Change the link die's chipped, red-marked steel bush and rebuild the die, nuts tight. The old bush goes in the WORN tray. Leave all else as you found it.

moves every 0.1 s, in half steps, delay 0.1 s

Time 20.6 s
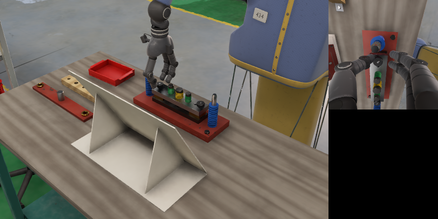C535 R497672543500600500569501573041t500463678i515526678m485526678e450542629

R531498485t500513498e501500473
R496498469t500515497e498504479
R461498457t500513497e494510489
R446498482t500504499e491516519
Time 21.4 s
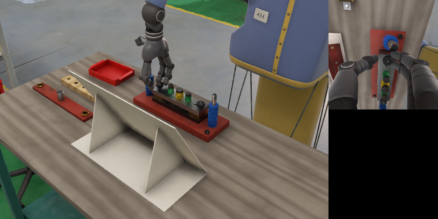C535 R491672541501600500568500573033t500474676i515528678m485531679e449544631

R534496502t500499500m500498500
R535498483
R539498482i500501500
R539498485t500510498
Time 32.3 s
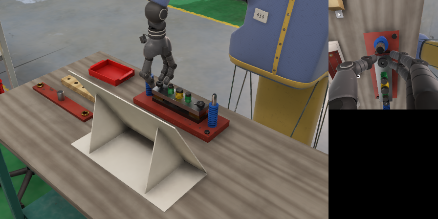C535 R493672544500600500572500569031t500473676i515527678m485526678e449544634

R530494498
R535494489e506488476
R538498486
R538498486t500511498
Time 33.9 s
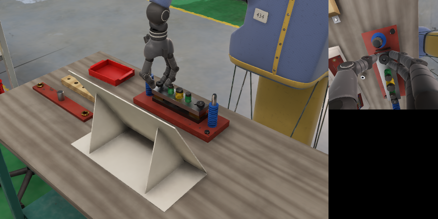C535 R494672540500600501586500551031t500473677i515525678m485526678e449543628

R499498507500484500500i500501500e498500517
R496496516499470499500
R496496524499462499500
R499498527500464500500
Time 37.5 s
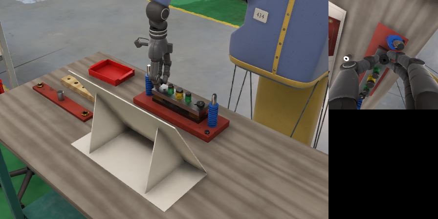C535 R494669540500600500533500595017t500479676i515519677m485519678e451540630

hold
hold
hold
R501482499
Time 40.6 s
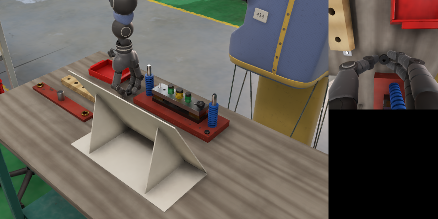C535 R462692557500600500568500573020t500478676i515520677m485520677e442565654

Rt500493501i500508501m500507501
Rt500493502i500508501m500507501
Rt500494502m500506501
Rt500495502i500505501m500505501
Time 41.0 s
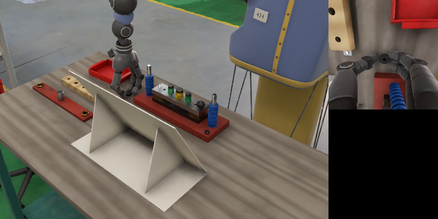C535 R462692557500600500568500573030t500473676i515525678m485525677e442565654

R504494501t500495501
R503480500t500501500i500499500m500499500
R498464493t500509497i500493498m500493498
R491454480t500516495i500488497m500488497
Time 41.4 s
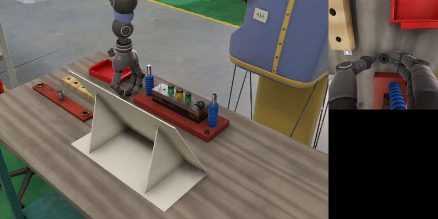C535 R462690557500600500568500573038t500469677i515529678m485529678e442565655

R488446461t500502500i500498500m500498500e506470479
R488434442t500494502i500503501m500503501e509460459
R501426432m500506502e510456449
R521422429i500503501e511454442
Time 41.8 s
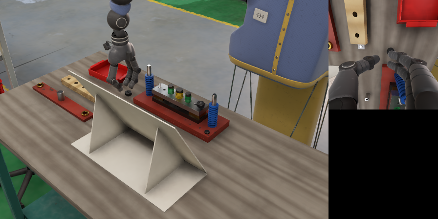C535 R459679549500600500568500573024t500477675i515524677m485523677e444558650

R542430429e512456437
R560440433e515458434
R576452440e514464436
R587460445e514470436
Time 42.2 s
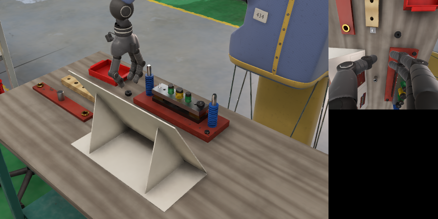C535 R469663532500600500568500573032t500472676i515527678m485526678e448545632

R596470453e515476437
R599480459e515480437
R601486463e516482436
R605494467e516486433
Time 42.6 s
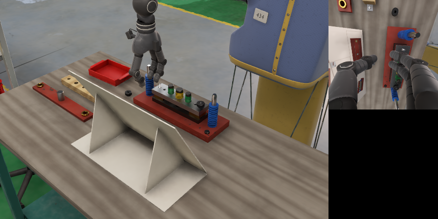C535 R490658522499600500568500573032t500472676i515527678m485526678e453538616

R605500470e515492432
R605506473e516496427
R601516477e516502427
R598526480e515508426
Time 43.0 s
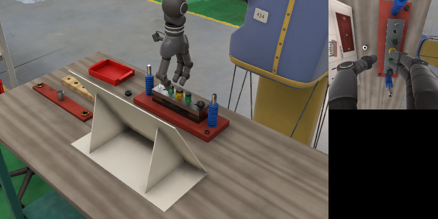C535 R509658516499600500568500573032t500472676i515527678m485526678e457536603

R579534486e509518435
R549542491e500526453
R524544498
R508540500
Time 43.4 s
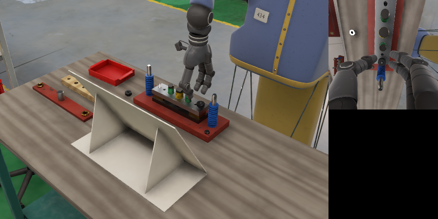C535 R526666513499600500568500573032t500472676i515527678m485526678e460538588

R504528501
R503512500
hold
hold
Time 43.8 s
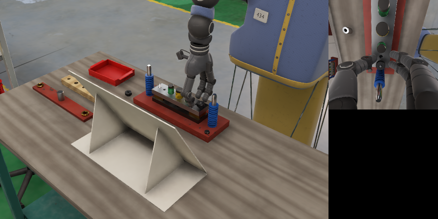C535 R527672513500600500568500573032t500472676i515527678m485527678e459542585

R521496498
R538496495
R541498489
R539500485t500505499
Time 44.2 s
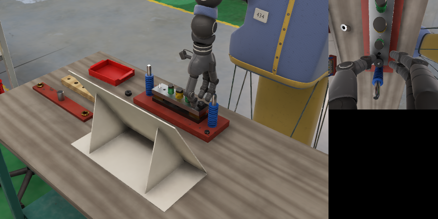C535 R531672512500600500568500573039t500465678i515527678m485527678e461542580

R538500483t500511498e515498473
R528498485t500514498
R489498476500500500500t500515497
R450498469t500512497
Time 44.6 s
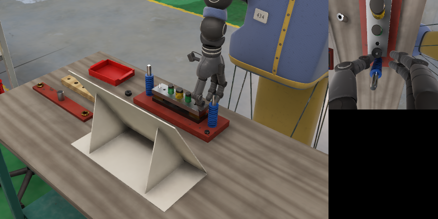C535 R536672508500600500568500573037t500467678i515527678m485527678e464541576

R436498489t500505498
R450498519t500497501
R489498541t500495502i500494499e483498539
R523498549m500490498e495492520
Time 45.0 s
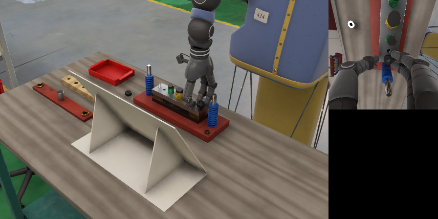C535 R526672507501600500568499573032t500477675i515529679m485535680e460543582

R539498529i500499500e505494494
R538498500t500499500m500498500e509500479
R536498485t500501499e512500473
R539500482t500506498
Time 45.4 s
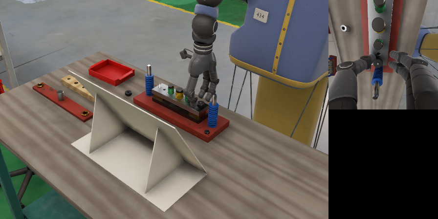C535 R530672512499600499569501573039t500465678i515526678m485526678e461541581

R538498486t500510498
R528498485t500514497
R489498476t500515497
R450498469t500513497e484512517
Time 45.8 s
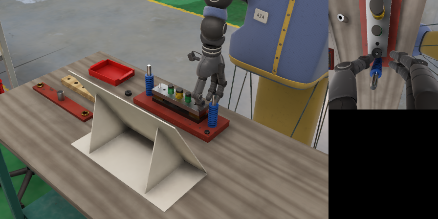C535 R536672508499600500568501573037t500466678i515526678m485526678e464541576

R437498488e476508538
R451498517t500498501e475506547
R491498541t500494501i500494498e483502539
R523500549m500491498e492498520
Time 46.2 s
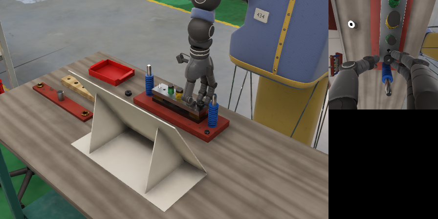C535 R525672508501600500568500573032t500477676i515528679m485535680e459542584

R538498527t500497501i500499500m500493498
R537496502m500498499
R535498486i500501500
R538500483m500501501
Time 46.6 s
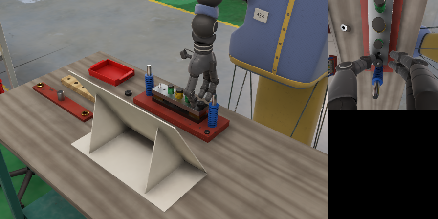C535 R530672513499600500569501573037t500466678i515526678m485526678e461541582

R539498485t500511498
R529498484t500514497m500501500
R491498475t500515496e497506497
R450498469t500512496e485508519
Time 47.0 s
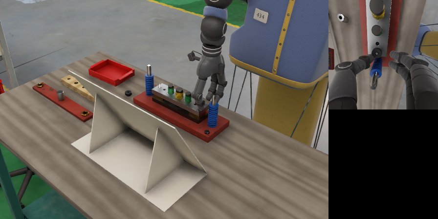C535 R536672508499600500568500573035t500470677i515527678m485527678e464541576

R437498491t500505498e476510540
R451500520t500497501i500499500e475508547
R490498540t500495502i500494499
R523498549t500495502m500491499
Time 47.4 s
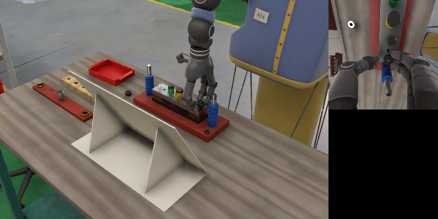C535 R525671508501600500568500573033t500476675i515528678m485535679e459542584

R538498527i500499500m500493499
R538498500m500498500
R536498485
R538498483
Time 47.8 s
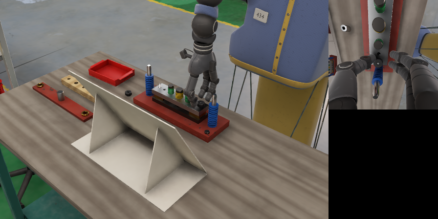C535 R531671512499600499569501573039t500464678i515526678m485526678e461541581

R538500486t500511498e513500471
R528500485t500514497e511500477
R489498473t500516496e497508497
R451498468t500513497e484514517
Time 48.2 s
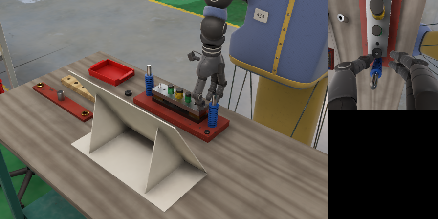C535 R536672508499600500568501573034t500469677i515526678m485526678e464541576

R437498491t500505499e474512539
R451498520t500497501e475506547
R489498541t500494502i500494499e483502539
R521500550m500491498e491498521
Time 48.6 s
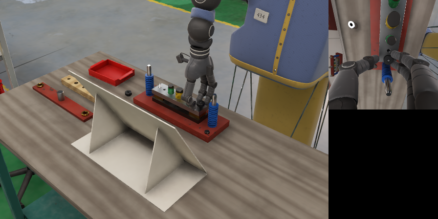C535 R525671507501600500568499573032t500477675i515528678m485535680e460542582

R526498533i500499500m500493499
R514496511t500499500m500498500
hold
Rm500501500
